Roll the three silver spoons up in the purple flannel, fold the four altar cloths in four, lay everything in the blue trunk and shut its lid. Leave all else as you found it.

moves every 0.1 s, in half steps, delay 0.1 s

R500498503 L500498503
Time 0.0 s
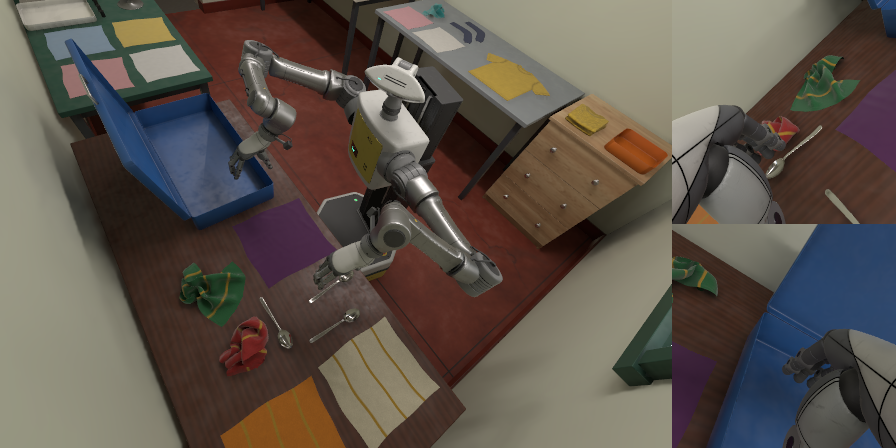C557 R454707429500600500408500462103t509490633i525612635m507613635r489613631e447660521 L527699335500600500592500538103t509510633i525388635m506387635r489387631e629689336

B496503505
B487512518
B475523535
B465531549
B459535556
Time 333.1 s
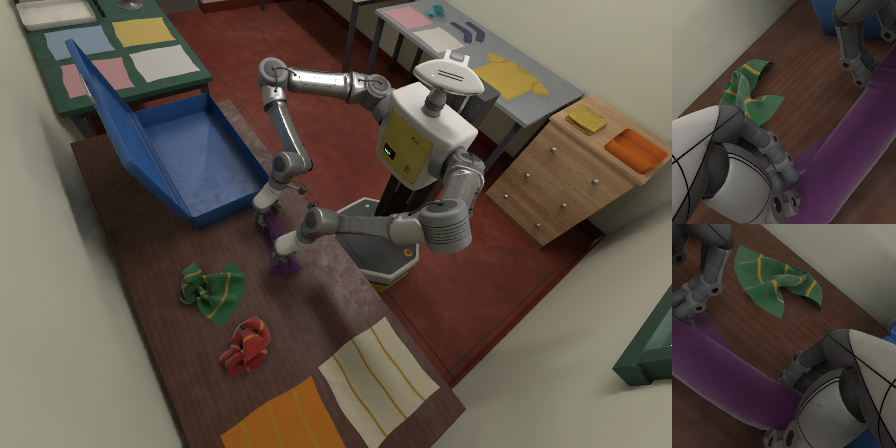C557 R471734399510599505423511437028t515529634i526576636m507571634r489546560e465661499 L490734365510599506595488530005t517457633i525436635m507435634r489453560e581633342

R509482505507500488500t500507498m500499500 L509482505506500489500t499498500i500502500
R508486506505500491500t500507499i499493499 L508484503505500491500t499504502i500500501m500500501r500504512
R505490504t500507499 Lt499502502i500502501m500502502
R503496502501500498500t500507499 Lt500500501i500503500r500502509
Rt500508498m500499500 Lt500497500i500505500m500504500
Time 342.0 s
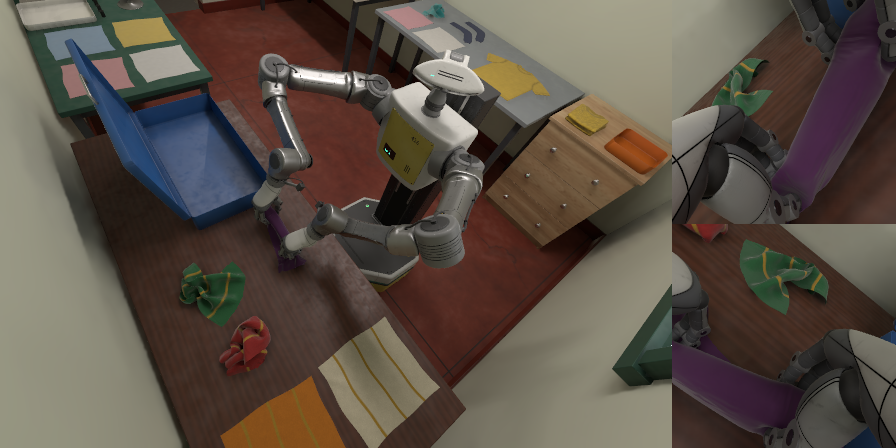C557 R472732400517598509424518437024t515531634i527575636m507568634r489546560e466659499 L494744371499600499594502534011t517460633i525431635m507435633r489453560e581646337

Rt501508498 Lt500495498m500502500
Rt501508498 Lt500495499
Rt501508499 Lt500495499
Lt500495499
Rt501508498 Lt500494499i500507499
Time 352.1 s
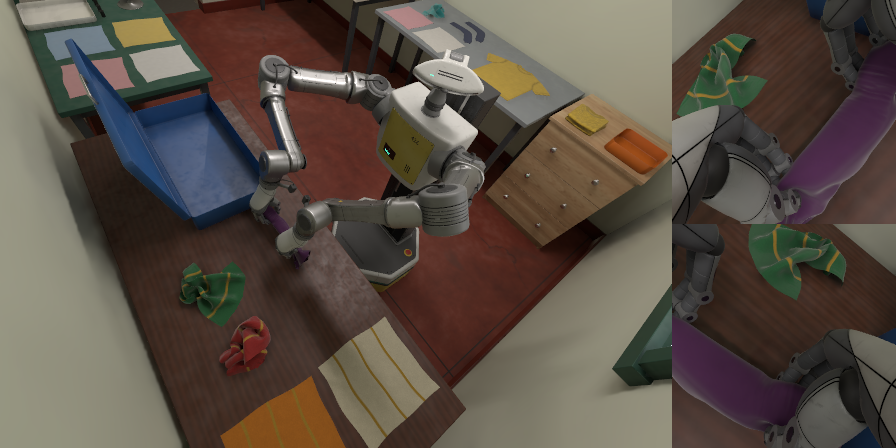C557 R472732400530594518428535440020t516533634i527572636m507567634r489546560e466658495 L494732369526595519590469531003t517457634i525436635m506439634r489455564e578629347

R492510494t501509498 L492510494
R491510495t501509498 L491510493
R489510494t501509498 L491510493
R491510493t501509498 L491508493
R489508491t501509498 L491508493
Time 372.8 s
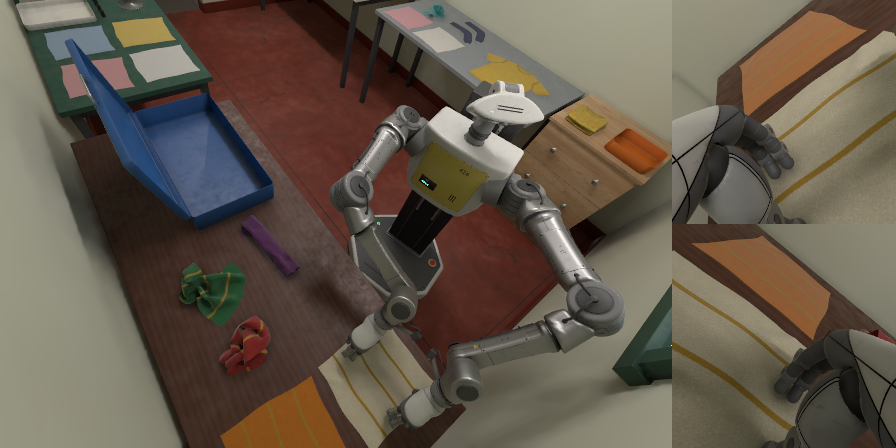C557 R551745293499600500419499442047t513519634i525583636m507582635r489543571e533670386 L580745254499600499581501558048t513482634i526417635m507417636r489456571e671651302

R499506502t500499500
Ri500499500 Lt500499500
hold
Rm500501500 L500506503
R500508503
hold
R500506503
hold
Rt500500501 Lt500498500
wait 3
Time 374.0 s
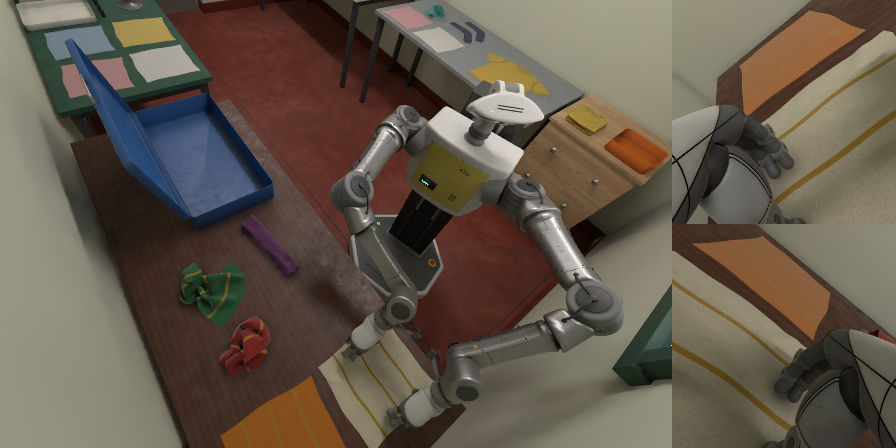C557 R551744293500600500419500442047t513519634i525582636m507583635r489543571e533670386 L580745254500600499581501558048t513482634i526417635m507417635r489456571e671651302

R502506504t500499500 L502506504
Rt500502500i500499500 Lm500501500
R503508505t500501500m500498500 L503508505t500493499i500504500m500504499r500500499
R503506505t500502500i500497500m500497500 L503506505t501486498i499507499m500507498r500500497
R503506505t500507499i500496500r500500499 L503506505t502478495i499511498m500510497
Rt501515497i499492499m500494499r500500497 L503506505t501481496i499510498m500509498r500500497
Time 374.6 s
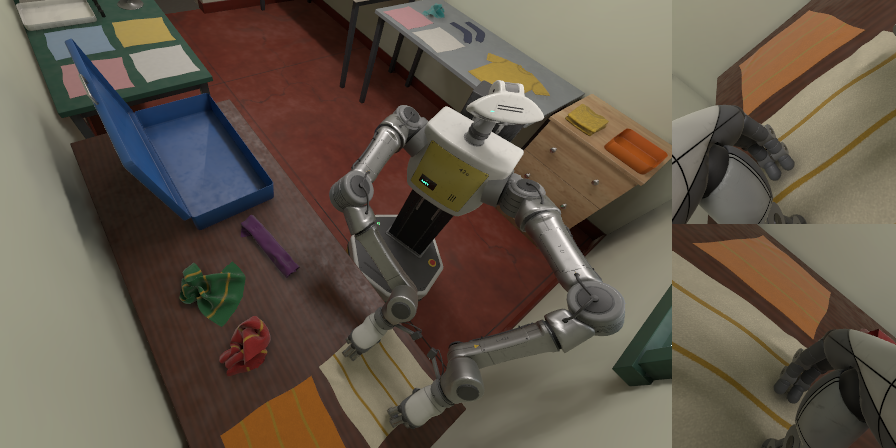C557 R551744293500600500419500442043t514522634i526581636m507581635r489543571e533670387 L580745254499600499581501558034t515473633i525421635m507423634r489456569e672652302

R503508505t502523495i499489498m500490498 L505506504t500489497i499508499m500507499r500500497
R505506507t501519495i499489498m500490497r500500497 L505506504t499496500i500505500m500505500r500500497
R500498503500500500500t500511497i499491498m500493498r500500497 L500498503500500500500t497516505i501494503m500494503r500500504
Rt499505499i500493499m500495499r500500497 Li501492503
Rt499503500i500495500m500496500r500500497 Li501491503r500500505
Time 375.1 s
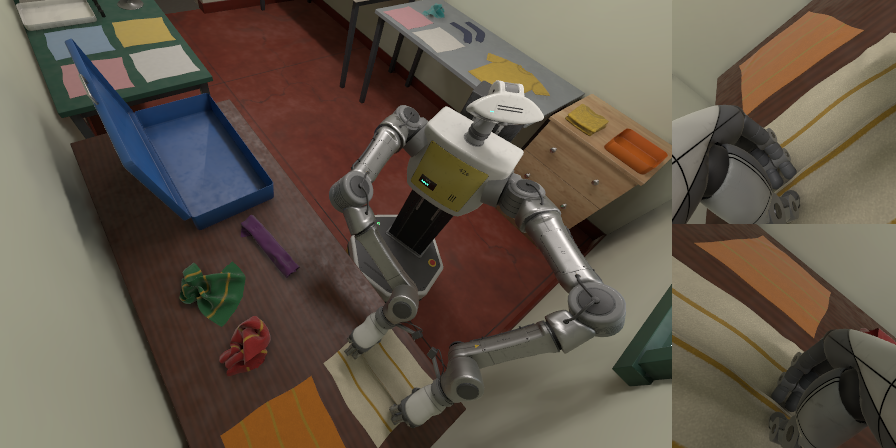C557 R551745293499600499419499442007t518545629i524568633m507569632r489543567e533670387 L580745254499600499581502558022t516466633i525428635m507428634r489457568e673652302

Rt499503500i500496500m500496500r500501497 Lt499508501i501494501
Rt499504499i500496500m500496500r500501497 Lt499506500
Rt499504500i500496500m500496500r500501497 Lt499505500
Rt498499501i500499500m500499500
Rt498497502i500500501m500501501r500501498 Li500498500
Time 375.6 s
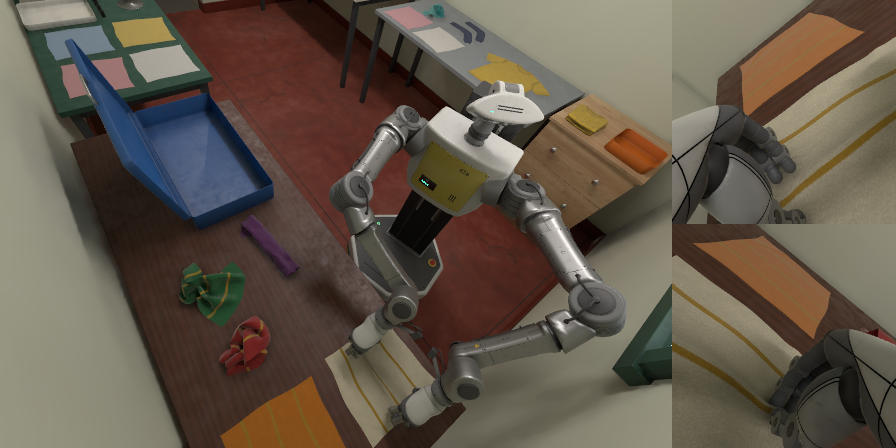C557 R551745293499600499419499442000t518548630i525563634m507563633r489545562e533670387 L580745254499600499581502558036t514475634i526422636m507424635r489457572e673652302

Rt498495502
Rt498494502i500502501m500502502r500501500 Li500499499
Rr500500502
Rt498492502i501503501m500502502r500499506
Rt498490502i501507501m500504501r500496508 Li500502500
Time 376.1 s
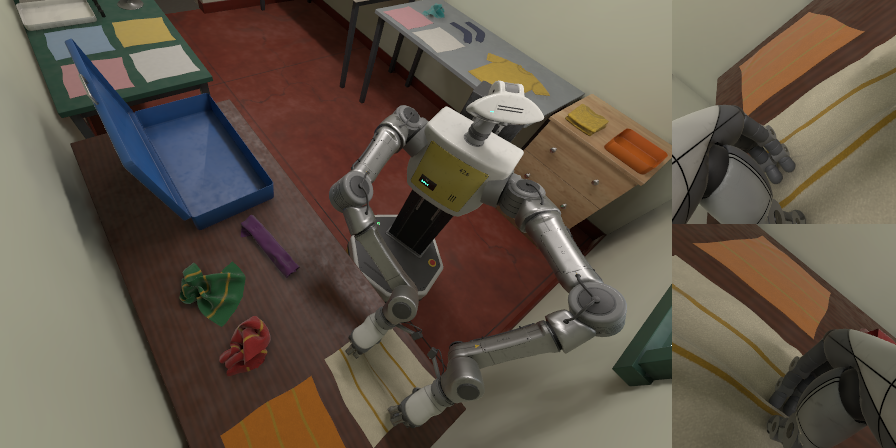C557 R551745293499600499419499442009t517540633i525564635m507566635r489545563e533670387 L580745254499600499581501558036t514475634i526421635m507424635r489457572e673651302

Rt498488502i501511501m500508501r500498507
Rt498487500i501514500m500512500r500500505
Rt498488500i500508500m500508500 Li500501500
Rt498490500i500502500m500503500
hold
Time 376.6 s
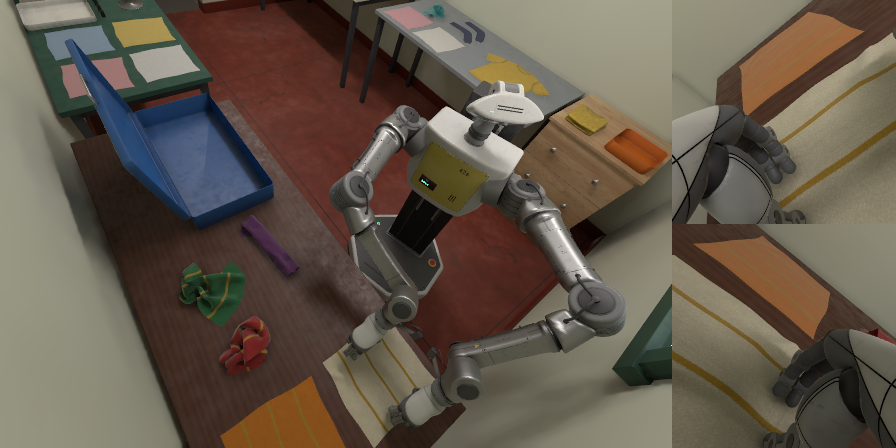C557 R551745293499600499419499442037t514524634i526578635m507577635r489544571e533670387 L580745254499600499581501558035t514475634i526423635m507424635r489457572e673651302

Ri500498500 Lt499503501
hold
hold
Rt500499500
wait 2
Rt500500501
Rt500501500
hold
Rt500501500
R500496503 L503498502
R502490504t500502500 L503492502
R502486504 L503488502
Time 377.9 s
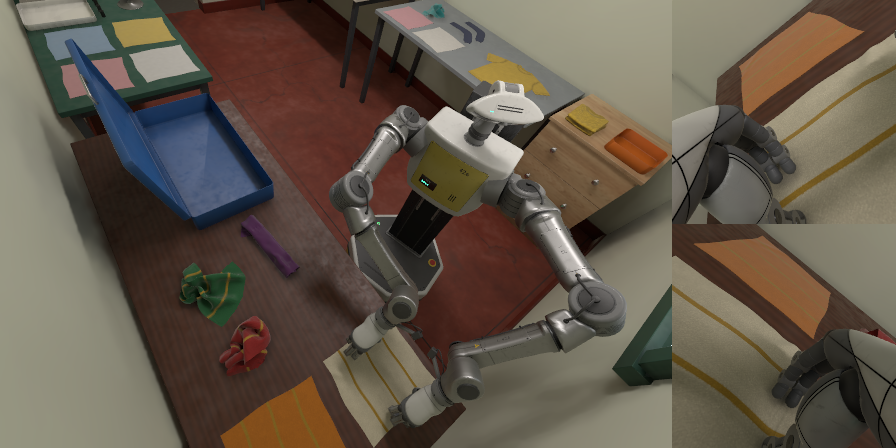C557 R552744293499600500419499442036t514524634i526576635m507576635r489544571e533670387 L581744254499600499581501558036t514477635i526423635m507424635r489457572e673651302

R503486505t500499500i500502500m500502500 L503486502i500499500m500498500
R503490505i500503500m500503500 L502490504t500500499i500498500m500497500
R502494504t500499500i500501500m500501500 Lt500499499i500499500m500499500
Rt499496500i500504500m500503500 Lt500502499i500496500m500497500
R502498504t500499500i500501500m500501500 L502498504t500501500i500498500m500499500
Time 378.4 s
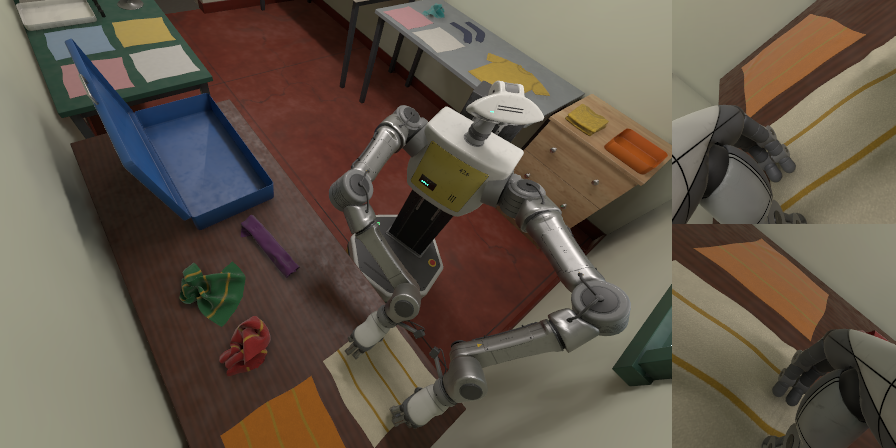C557 R552742294499600499419499442039t514523634i526578635m507578635r489544571e533669387 L581743254499600499581501558039t514477634i526422635m507422635r489457572e674650303

Rt499496500i500504500m500504500 L502496504t499504500i500496500m500495500
R503496505t500499500i500501500m500501500 L502496504t500501500i500499500m500498500
Rt499496500i500504500m500504500 Lt499504500i500496500m500495500
R502498504t500499500i500501500m500501500 L501498506t500501500i500499500m500499500
R502498504t499496500i500503500m500504500 Lt499504500i500496500m500496500
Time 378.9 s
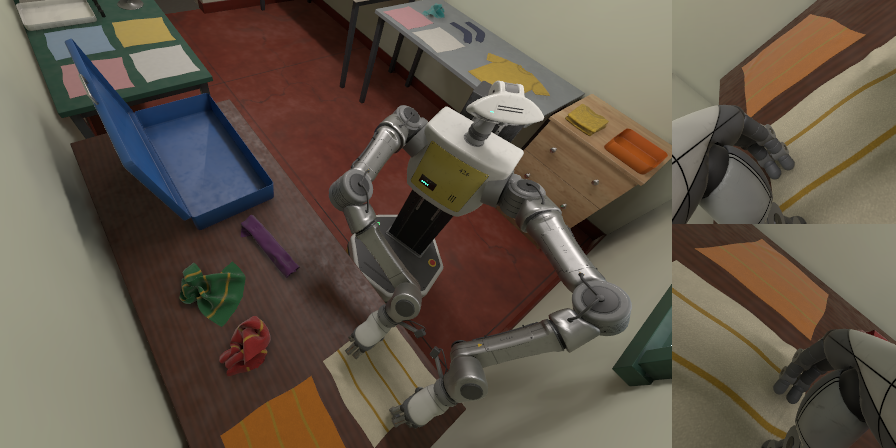C557 R553742294499600499419499442047t513519634i526583635m507583636r489544571e533668387 L581742254499600499581501558048t513481634i526417635m507416635r489457572e674650303

R503498505t500499500i500501500m500501500 L502498504t500501500i500499500m500499500
Rt499496500i500504500m500504500 Lt499504500i500496500m500496500
R501498506t500499500i500501500m500501500 Lt500501500i500499500m500499500
R501498506t499496500i500504500m500503500 Lt499504500i500496500m500497500
R502498504t499494500i500506500m500506500 L501498506t499506500i500494500m500494500
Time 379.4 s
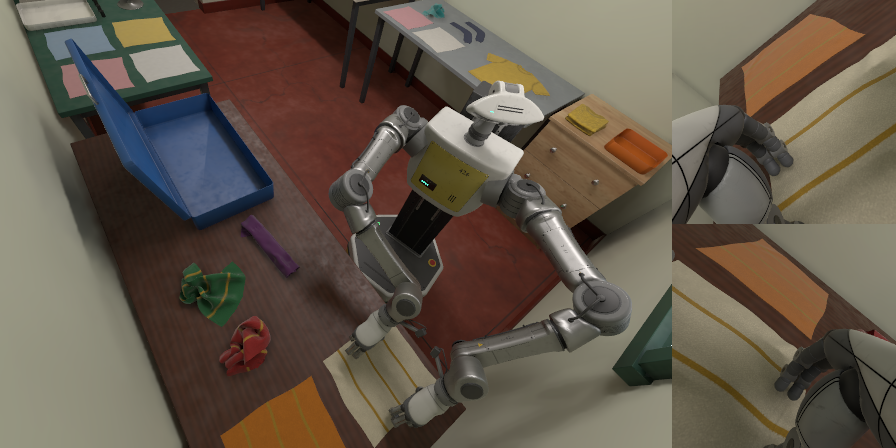C557 R553742295499600499419499442054t513516634i526586635m507586636r489544571e532668387 L582743254499600499581501558055t513485634i526414635m507413635r489457572e674650303

Rt499492500i500509500m500508500 Lt499508500i500492500m500492500
hold
hold
Lm499500500
Rt499497500i500503500m500503500 Lt500503500i500497500m500497500
hold
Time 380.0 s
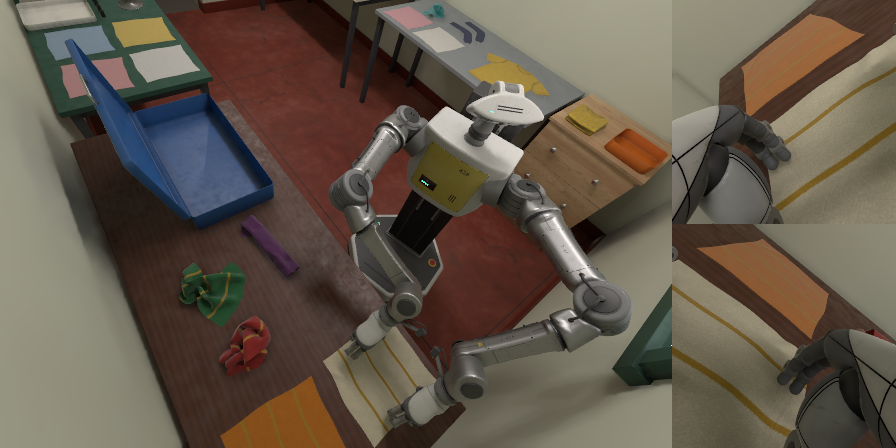C557 R554742295499600499419499442071t512508634i526595636m507594636r489544571e532668387 L582743255499600499581501558071t511493634i526405635m507405635r489457572e675650303

Lm500498500
Rt500498500i500501500m500502500 Lt500501500
Rt500497500i500502500m500503500 Lt499503500i500497500m500497500
R502498504
hold
Rt500498500i500502500m500502500 Lt500502500m500499500
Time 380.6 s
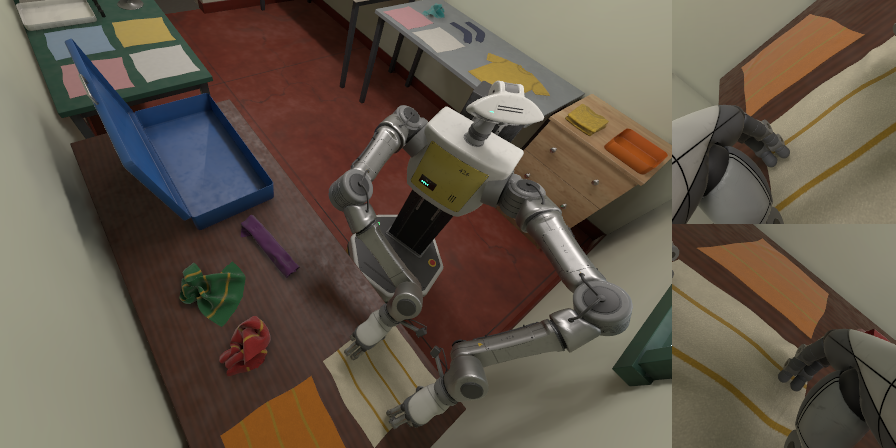C557 R554742295499600499419499442082t511502634i526600636m507600636r489544571e533668387 L582743255499600499581501558082t511498634i526400635m507400635r489457572e675650303

Li500499500m500499500
hold
R499502504 L500502503
R499506504 L500506503
R499510502 L500510503
R499510502 L500510503
R500506503
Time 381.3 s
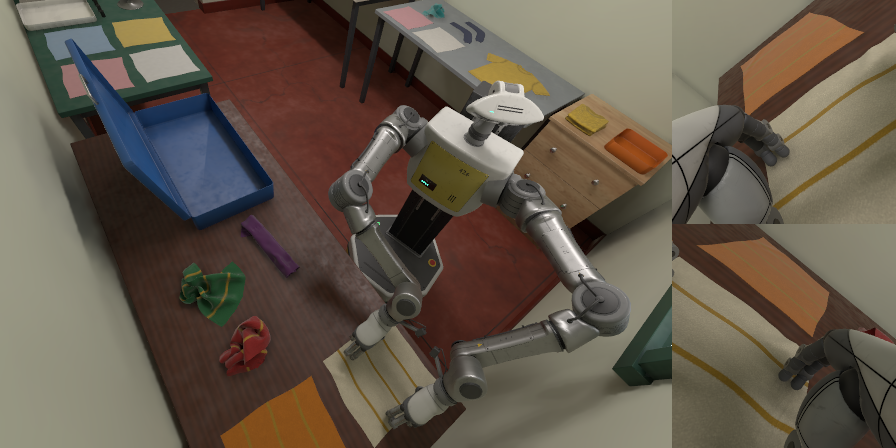C557 R554744295499600499419499442083t510501634i526601636m507601636r489544571e533670387 L582744255499600499581501558083t510499634i526399635m507399635r489457572e675652302

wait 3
Rm499500500
hold
R500502503 L500502503
R500504503 L499504504
R500508503t500499500
Rt500504500i499498500m500497500r500500499 L500506503
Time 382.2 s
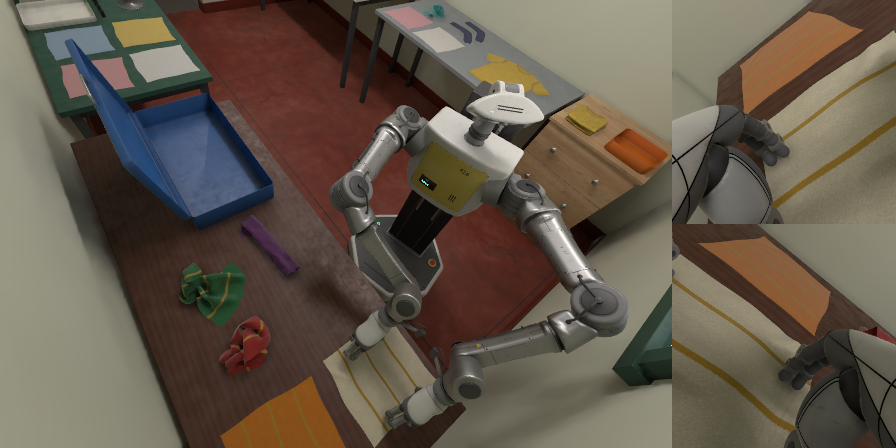C557 R554745295499600499419499442084t510501634i526601636m506602635r489544571e533670387 L582745255499600499581502558084t510499634i526399635m507399635r489457572e674652302

Rt500510501i499495501m500494500r500500497
Rt500513501i499494501m500493500
Rt500511500i500496500r500500497
Rt500506500i500499499m500498500r500500497 L500508503
Rt500503499i500499499r500500497
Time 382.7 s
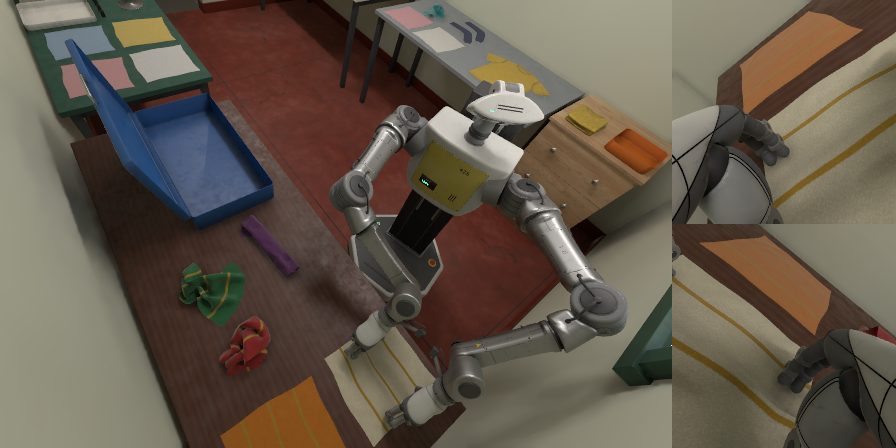C557 R554745295500600500419499442073t511506635i525596636m506596635r489544568e533671387 L582745255499600499581502558084t510499634i526399635m507399635r489457572e674652302

R499506502i500499500m500499500r500500497
Ri500498500m500498500r500501498
Rr500501500 Lm500499500
Rm500498501r500500502
Ri500498500 Lt500499500
Rt500504500m500498500r500499503 Li499502500m500502501
Rt500508500i500496500m500495500r500500501 L500506503t500497500
Rt500510500i500496500r500501498 Lt500488501i499506501m500506501r500500498
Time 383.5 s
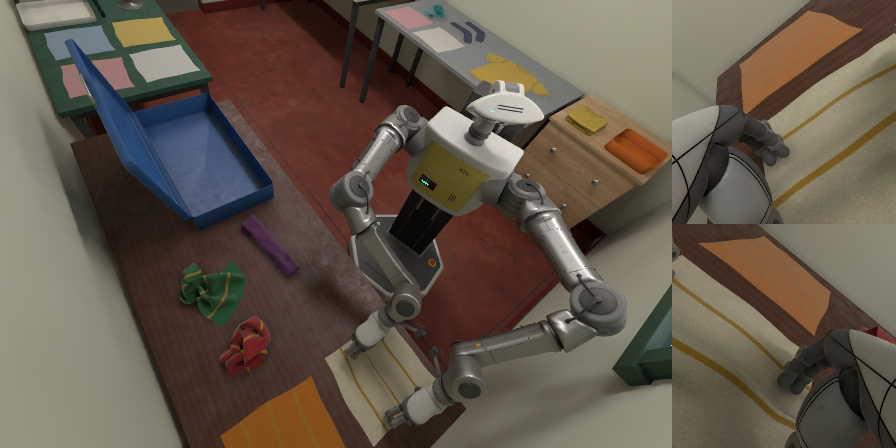C557 R554745295499600499419499442070t511506634i525592635m506594635r489544567e533671387 L582745255499600499581501558083t510500634i526400635m506399635r489457572e674652302

Rt500508500m500496500r500500497 Lt501480501i500509501m500510500r500500497
Rt500506500i500498500m500497500r500500498 Lt501478500i500509500m500511499r500500497
Rt500503500m500499500r500499500 Lt501478499i500508500m500510499r500500497
R499508502t499500500i500501500m500501500r500499504 Lt501485498i500506499m500506499r500500497
Rt500498500i501503500m500503500r500499506 L500506500t500490499i500506499m500506500r500500497
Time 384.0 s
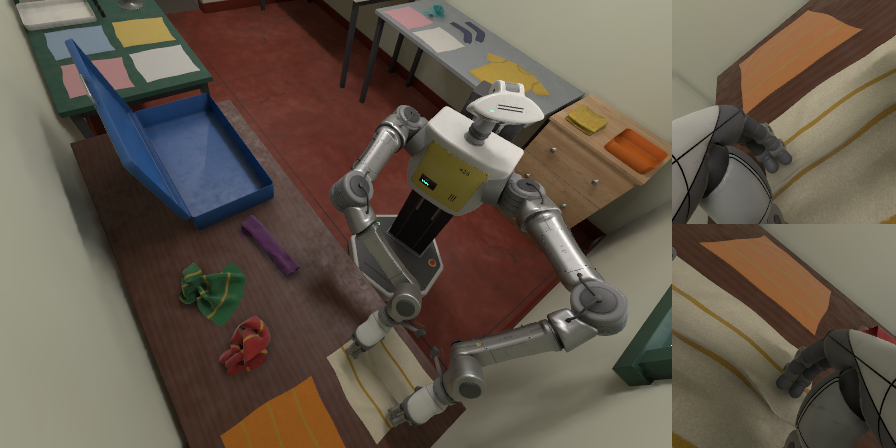C557 R554745295499600499419499442061t512512634i525589635m506589635r489544565e533671387 L582745255500600499581501558055t513483634i525412636m506412635r489456567e674652302

Rr500500506 Lt500495499i500506499m500505500r500500497
Rt500498500i501504500m500503501 L500506500t500498500m500504500r500499497
R499506504t500499501i500502500m500501501 Lt500498500i500503500
Lt499501500i500499500m500499500r500500501
Ri500499500 Lt498508501i500492501m500492501r500501505
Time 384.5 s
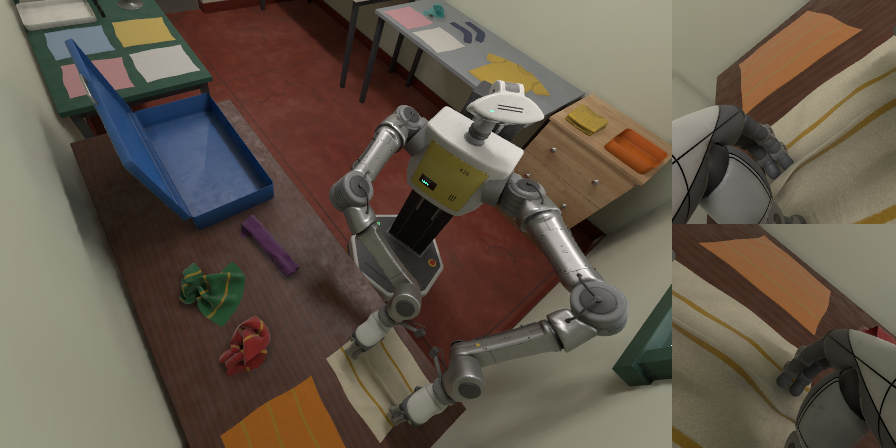C557 R554745295499600499419499442065t512511634i526592635m507592635r489543572e533671387 L582745255499600499581501558045t514479634i525419635m506418634r489456563e674652302

Lt498513501i500488501m500488501r500501506
L502506501t498514500i501489500r500500506
Rt500499500 Lt498514500i501493500m501494500
R500506503 Lt498512499i500497500
Lt499509499i500499500m500497500
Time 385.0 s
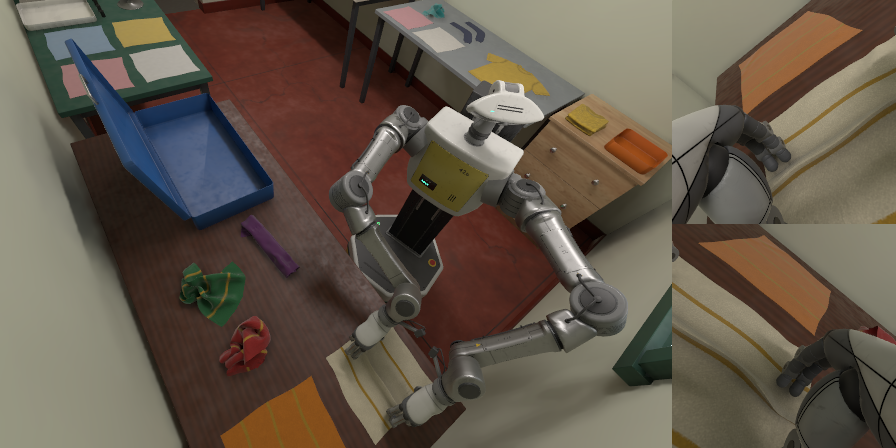C557 R554745295500600500419499442064t512511634i526592635m507591635r489543572e533671387 L581745255499600499581501558069t512491634i526405636m507406635r489456571e674652302

Ri500498500m500499501 Lt500502500m500501500
Rt500502500m500498500r500500499 Li500499500m500500501
Rt500510499i499495500m500495499r500500497 Lt500491501i500502500m500503500r500500499
Rt501517498i499492499m500491498 L502508501t501483500i499506500m500507499r500500497
Rt501519498i499491500m500491499r500500497 Lt501475499i499510500m500511499
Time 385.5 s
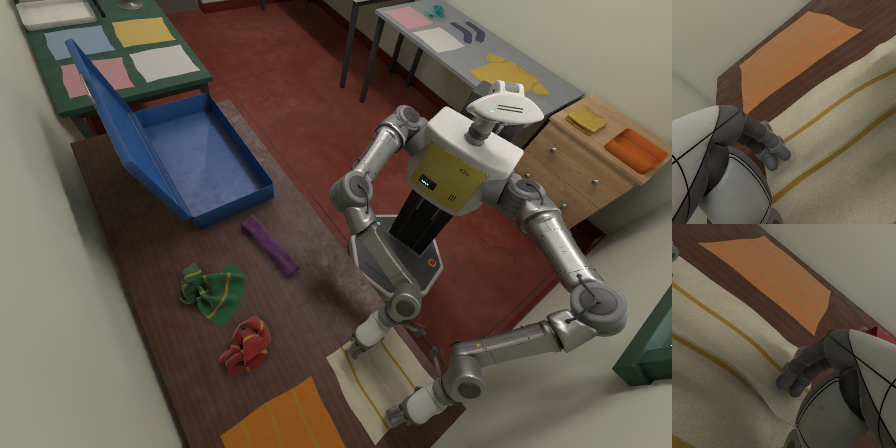C557 R554745295499600500419499442058t512513634i525588635m507588635r489544570e533671387 L582745255499600499581501558072t511495634i526405636m507407635r489456571e674652302

R497506500t501513499i500493500m500493500r500500497 Lt502475498i499510500m500510499r500500497
R497506500t500506500i500495500r500500497 L499508502t501477497i500510499m500510499r500500497
Rt499498500i500499500m500500501r500500499 Lt500487498i500509499m500508499r500500497
Rt498492501i501504500m500505501r500500503 Lt499497500i500508499m500506500r500500497
Rt498487501i501507500m500507501r500500505 Lt497516502i501499501m500493502r500500505
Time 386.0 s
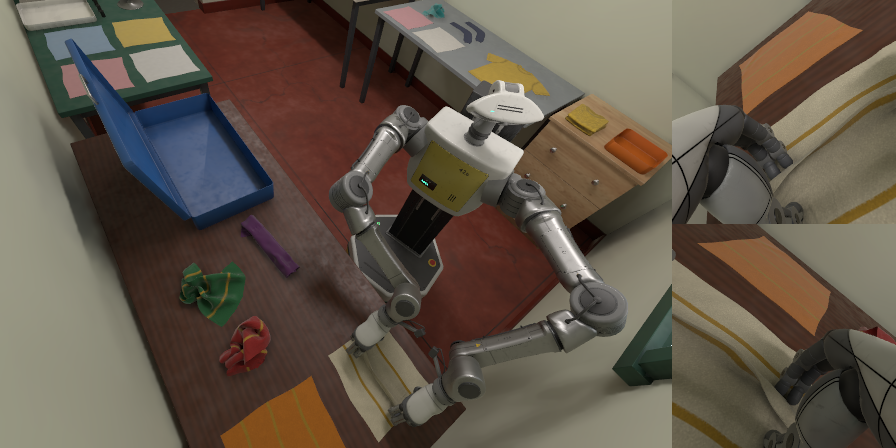C557 R554745295499600499419499442036t515528633i525580635m507580635r489544566e533671387 L581745255499600499581502558030t516467632i525418635m507423633r489456566e675653302

Rt498486502i501507501m500508501 Lt496521502i501492501m500488502
R499498502t498486501i500505500 L500498503500500500500t496523502i501490501
Rt498488500i500501500m500505500 L499500502t497520500i501492500r500500502
Rt499492500 Lt498515500i500499500
R502500504t500497500
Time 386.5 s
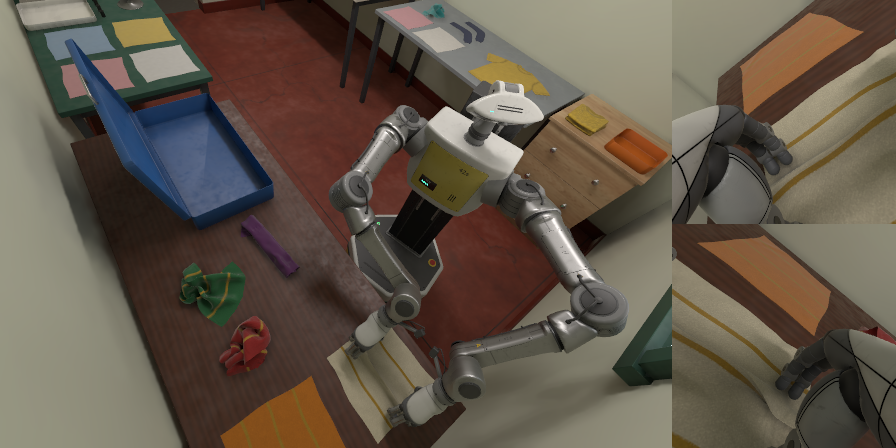C557 R553745294499600500419499442060t512511634i526588635m507588635r489544571e533670387 L581745255498600499581502558062t512489634i526409636m507412635r489456571e674652302

Rt500500501 Lt499505500i499502500
Rt501507500i500498500m500498500 Lt500501500
Rt501515499i500494500m500494500r500500497 Lt500499500
Rt502523497i499490499m500490498 Lt500497500i500501500
Rt501520497i499490499m500490498r500500497 Lt501496500
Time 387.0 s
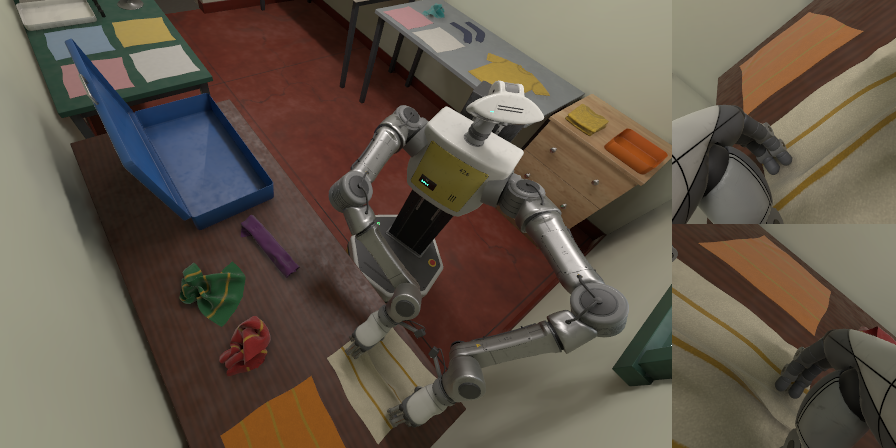C557 R554745295499600500419499442049t513519634i526583635m507586635r489544569e533670387 L581745255499600499581502558067t511494634i525411636m507412635r489457571e675652302

Rt500510498m500493499r500500497 Lt501494500
Rt499501500i500496500m500496501r500500497 Lt501493500
Rt499497501r500500497 Lt501493500
Rt499496502r500501497 Lt501493500
Rt499497501 Lt501493500
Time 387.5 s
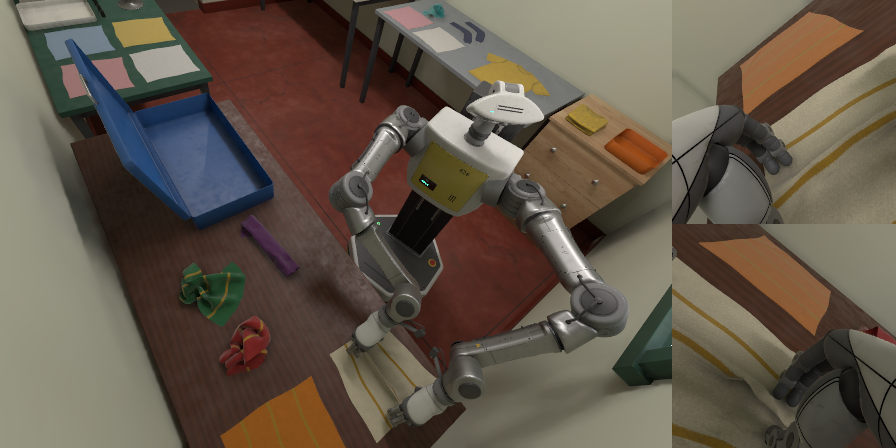C557 R554745295499600499419499442028t515531632i525574635m507576634r490544565e533671387 L581745255499600499581502558062t512490634i525412636m507412635r489457571e675652302

Rt499498501r500501500
Ri501500501m500499501r500500502 Lt501495500
Rt499498501 Lt501497501i500499500m500499500
R500496503t499495501i500502501m500502501r500500503 L500498503
R500494503t499497500i500501500m500501500r500499504 L502494504500500500500
R500492503t499495500i500505500m500503500r500499505 L502492504
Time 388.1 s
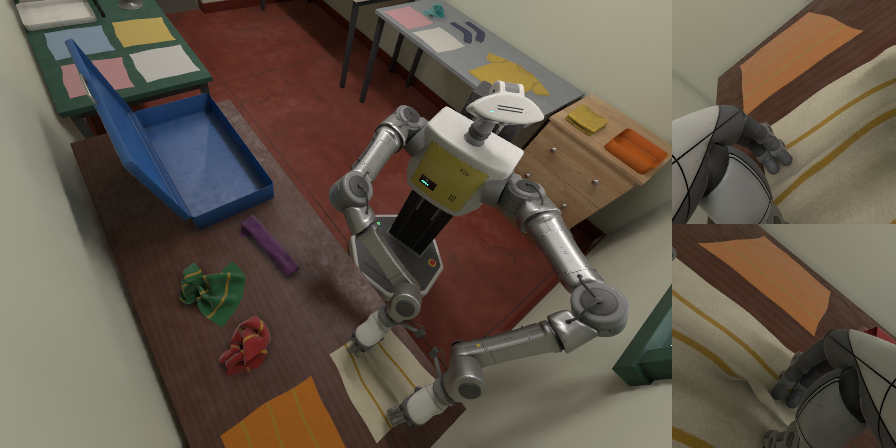C557 R554744295499600499419499442033t515526634i525575636m507577635r489544566e533670387 L581745255499600499581502558059t513486634i525411636m507411635r489457571e675652302

R499492504t500499500i500501500m500499500r500499504 L502492504i500501500m500501500
Rt499497500i500504500m500503500 L503494505498500499500t500501500m500502500
R500496503t500499500i500501500m500501500 Lt500499500m500501500
Rt499496500i500504500m500504500 L502498504i500503500m500503500
R502498504t500499500i500501500m500501500 L503498505t500495499i500502500m500502500r500500499
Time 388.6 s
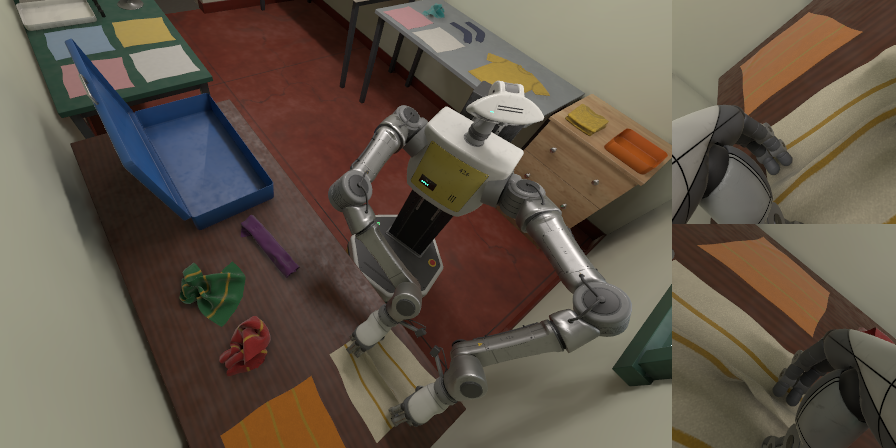C557 R554743295499600499419499442040t514523634i526579636m507579635r490543571e532670387 L582744255499600499581501558056t513484635i525412636m507412635r489457571e675651302

Rt499496500i500503500m500503500 Lt500500499i500501500m500501500r499500500
Rt500499500i500501500m500501500 L503498505t500498500i500503500m500503500r499500500
R502498504 L503498505t500501500i500501500m500501500r500500501
Rt500502500i500498500m500499500 L505498507t500493499i500503499m500503499r501500499
Rt500503500 Lt500499500i500502500m500502500r501500500
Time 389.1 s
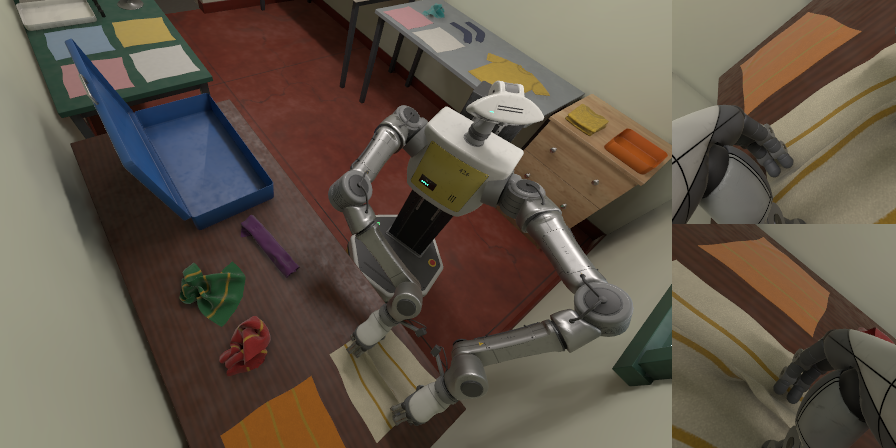C557 R554743295499600499419499442045t514520634i526582636m507582635r490543571e532670387 L583744256499600499581501558050t513482634i525415636m507415635r489457571e677651302

Rt501508499i500496499m500496499r500500499 Lt500497500i500505500m500505500
Rt500502500i500498500m500498500r500500501 L502498504t500498500
Rt500501500m500499500r500500501 Lt501496500i500505500m500505500
Rt500506499i500496500m500497500r500500499 Lt500496500i500502500m500502500
Rt500499500i500499500m500498500r499500500 Lt500501500m500500501
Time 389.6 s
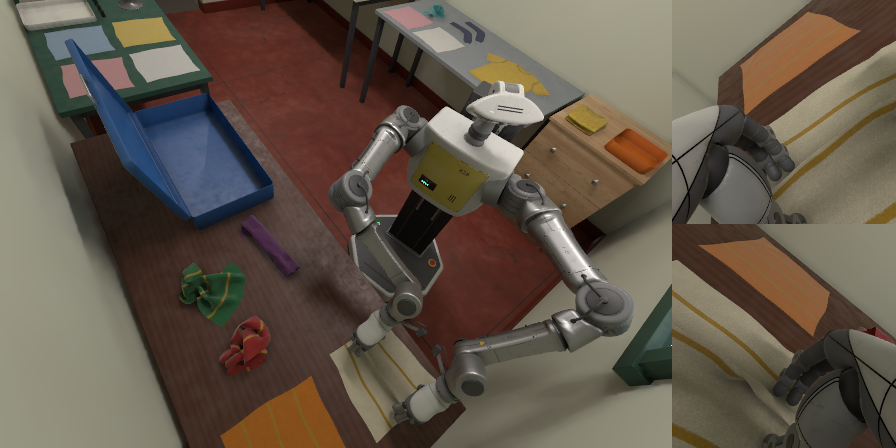C557 R554743295499600499419499442037t514525634i526578635m507579635r490543572e532670387 L583744256499600499581501558038t514477634i525422635m507422635r490457571e677651302

Rm500499500 Lt500501500i500501500m500500501
Rr500500501 L500500503t500494499i500505499m500504499r500500499
R500500503 L500502503t500501500i500501500m500501499r499500500
L499504504t500500501
R500500503 L499506504r500500501
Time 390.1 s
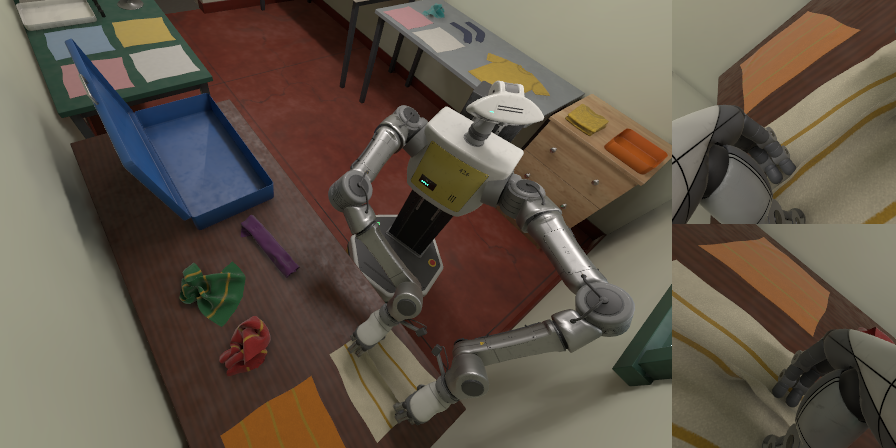C557 R554744295499600499419499442037t514524634i526577635m507577635r489543572e532670387 L584744256499600499581501558034t514475634i525424635m507424635r489457571e677652302

R499500504 L500504503
hold
hold
Lt500500499
hold
Rt500501500i500499500m500499500 L500502503500500500500t500498500i500501500
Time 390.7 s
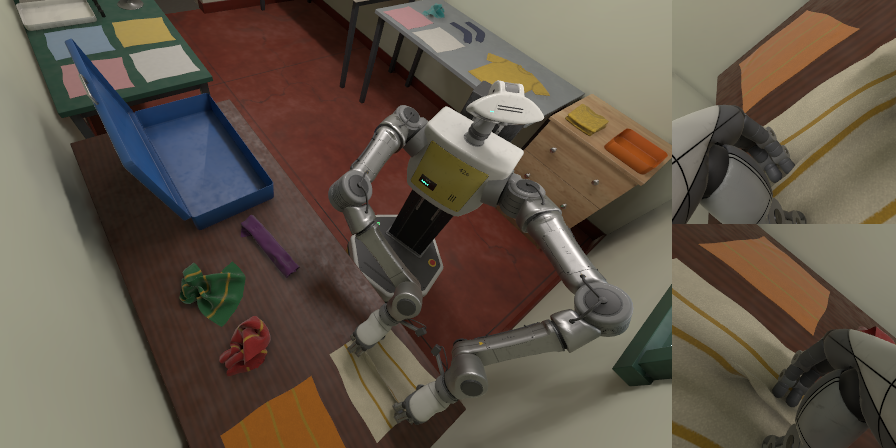C557 R554744295499600499419499442037t514524634i526577635m507577635r489543572e532670387 L583745256500600499581501558037t514476634i525423635m507422635r489457572e677652302

Rt500502500 L502502504t500499500
Rt500507499i500497499m500497499r500500498 Lt500492499i500504499m500503499r500500498
Rt500501500i500498500m500498500r500500499 L503502505t501486497i500507498m500506498r500500497
Ri500500501m500500501 L503502505t501483496i499508498m500508498r500500497
Rt500503500i500498500m500499500 L503500505t501487497i499506499r500500497
Rt500501500i500498500m500498500r500500501 L503498505t500492498i499505499m500504499r500500497
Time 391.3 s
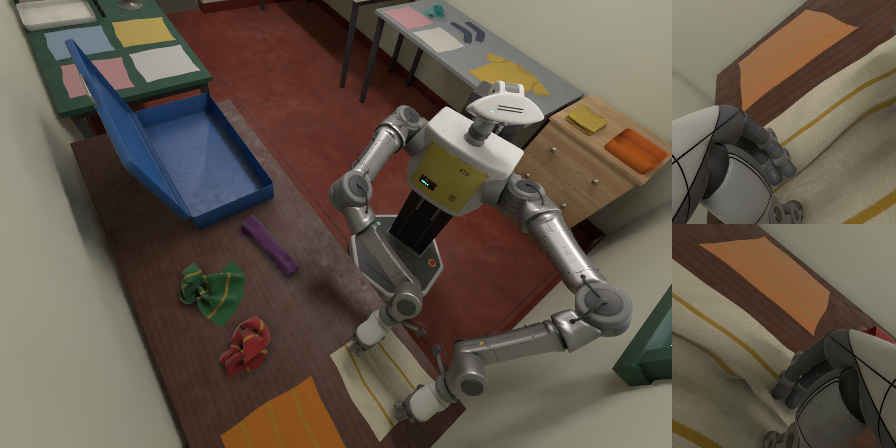C557 R554744295499600499419499442032t515527634i526575636m507575635r489543570e532670387 L584745256500600499581501558015t517462631i525431634m507429633r489456569e678652302

Rt501503501i500495500m500495500 L503498505t499495499i500504500m500504500r500500497
Rt500503500i500495500 L503498505t499496499i500504500r500500497
Ri500495500m500495500 L503498505t499497500i500504500m499504500r500499497
R500498503t501504500i500495500m500495500 L503498505t499497500i500504500m499504500r500499497
Ri500496500m500495500 L503498505t499496500r500499497
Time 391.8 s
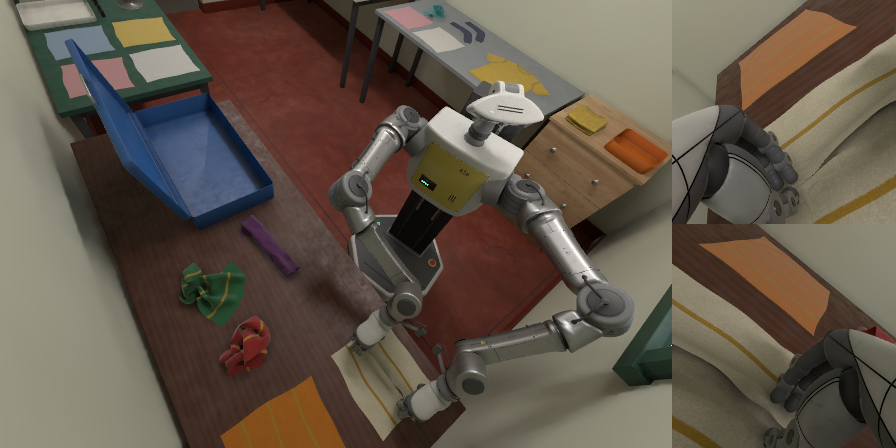C557 R554744295499600499419499442021t515531634i526568636m507569635r489543571e532670387 L585745257500600499581501558002t518455630i524437633m506435633r489456564e679652302

Rt500503500i500496500m500496500 L503498505t499496499i500503499m500503499
Rt501504500i500494500m500495500 L504500508t499495499i500504499m500504499r500499498
Rt501504500i500494500m500495500 L505500507t499495498
Rt501504500i500494500m500495500 Lt499495498i499504499r500498499
Rt501504500i500494500m500495500 Lt499495498i499505499m500504499
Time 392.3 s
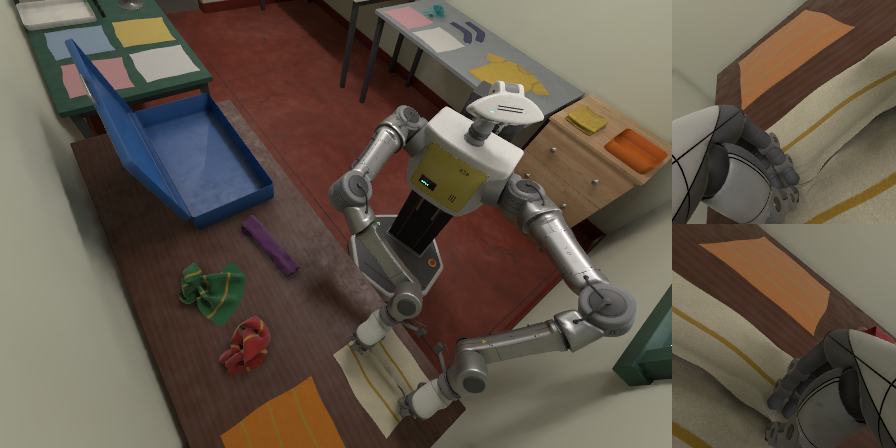C557 R554744295499600499419499442008t516537634i526561636m507561635r489543571e532670387 L586745258499600499581501558000t518453631i525438634m506438633r489454560e680652302

Rt501504500i500494500m500495500 Lt499495499
Rt501504500i500493499m500495500 Lt499494499
Rt501504500m500495499 Lt500493498i499506498m500503499
Rt501505500m500495500 Lt500493497
Rt501506500 Lt500493497i499507498m500504499
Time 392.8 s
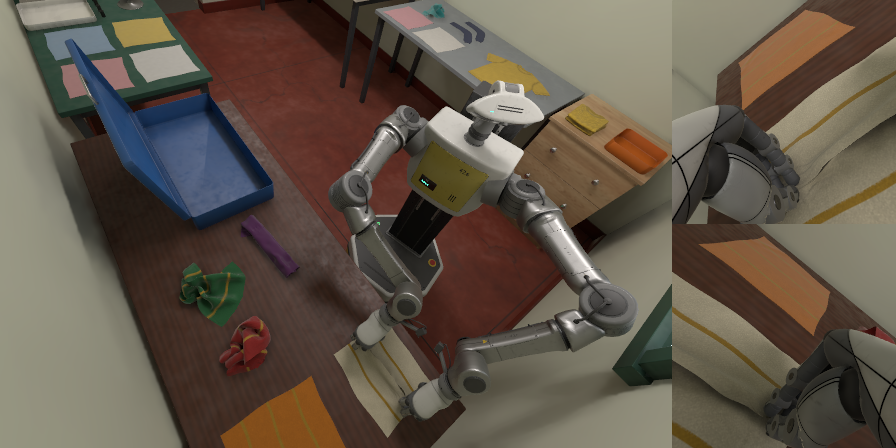C557 R554744295499600499419499442000t517540635i526552635m507554635r489543571e532670387 L586745258499600499581501558000t518453631i525439634m506440633r489453560e680652302

Rt501507500 Lt500493497
Rt501509497i499497499m500496498r500500499 Lt500493497
Rt502515494i498494497m499493496r500500497 Lt500492497
Rt502521491i497491496m499490494 Lt500492497
Rt502520492m499491495r500500497 Lt500492497
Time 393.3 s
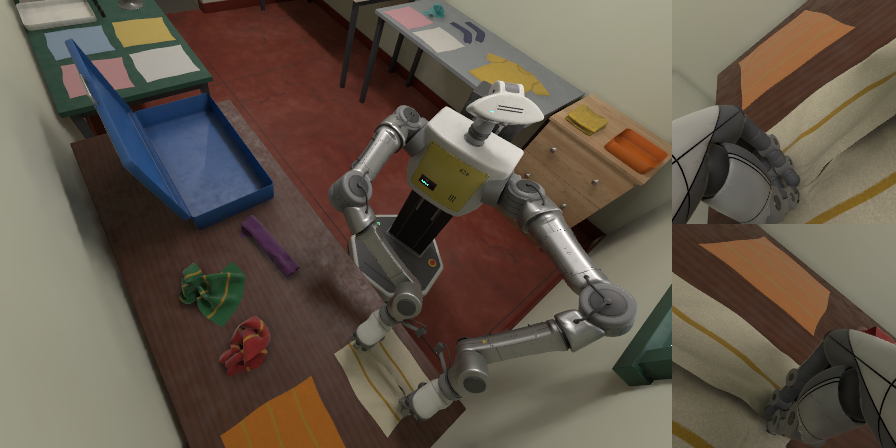C557 R554744295499600499419499442000t517544635i527552635m507551635r489543569e532670387 L586745258499600499581501558000t518454631i525439635m506441633r489453560e680652302

Rt502519493r500500497 Lt500492497
Rt502518493r500500497 Lt500492497
Rt502518493r500500497 Lt500492497
Rt502518493r500501497 Lt500492497
R500496503t502518493i496492497m498493496r500501497 L500500503t500492497m500503499
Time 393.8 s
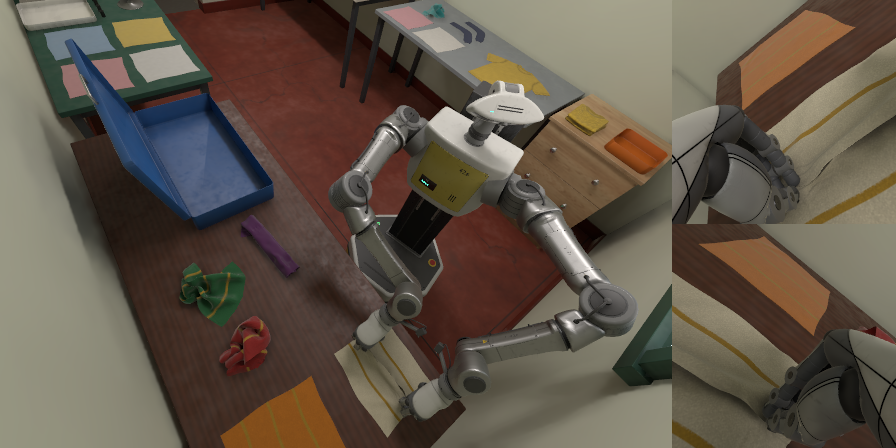C557 R554744295499600499419499442000t518545634i527551635m508550635r489543565e532670387 L586745258499600499581501558000t518454631i525439635m506441633r489453560e680652302

R500492503t502517494r500501497 L500496503t500493498
R500488503t502517494i496492497r500501498 L499494504t500493498
R500488503t502517494r500501498 L499492504t500493498
R500488503t502517494r500502499 L498490503t500493498
R499488502t502517494m498494497 L499488502t500494497
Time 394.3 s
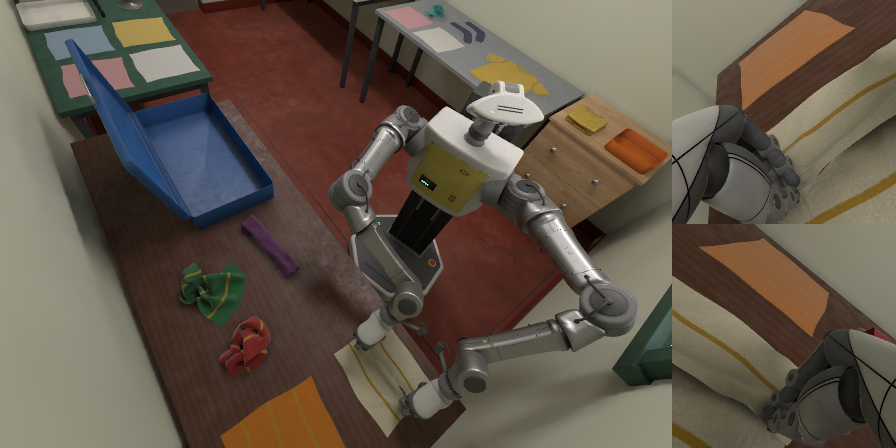C557 R555742295499600499419499442000t517544635i526551635m508550635r489545561e532669387 L586744258500600499581501558000t518453632i525440635m506441633r489453560e680651303

R499488502t500501500i499503501m499504501r500500502 L499488502t500493497
R499490504i500503501r500498505 L499490502t500493497
R500490503i500503500m500504500 L499490504t500493498
R500492503t500500499i500503500m500503500r500499505 L499490504t500493498
R502492504i500502500m500504500r500499506 L499490504t500493498
